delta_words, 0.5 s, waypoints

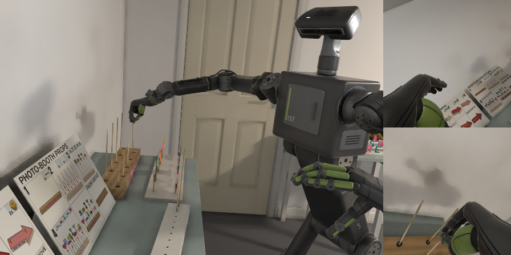R -244 371 1527, -27 96 1, -85 -24 47, 0, tips 17 44 122, 16 58 126, 5 50 122, -10 40 66, -22 38 59. L 246 264 551, -74 62 28, 58 79 -21, 96, tips 15 12 123, 21 -106 124, 4 -106 125, -13 -107 122, -28 -104 102. Base. Camera 1371, 2 24 97, 100 -8 0

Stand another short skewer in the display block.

R left 3 down 42 near 1 tipaway 1 tipleft 3t499502499i500498499m500500500r500500500l500500500 L right 0 B500500500
